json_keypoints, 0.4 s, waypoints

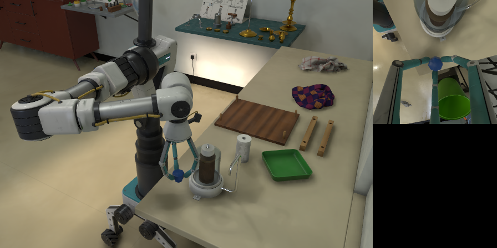R 387 -323 129, 0 1 -100, 73 -69 -1, 32, tips 0 -21 202, 21 12 200, -20 12 200. Camera 824 -939 806, -46 70 -55, 83 55 0
{"arm": {"points": [387.8, -324.1, 248.8, 368.4, -305.5, 128.9, 406.5, -341.4, 128.7], "thumb": [0.0, -20.6, 201.9], "index": [20.7, 11.8, 199.9], "middle": [-20.0, 11.9, 200.2]}}

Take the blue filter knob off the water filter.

{"arm": {"points": [383.8, -332.3, 163.9, 373.5, -317.2, 43.8, 394.4, -348.0, 43.9], "thumb": [0.0, -17.2, 201.0], "index": [17.7, 9.5, 199.1], "middle": [-17.4, 10.0, 199.5]}}
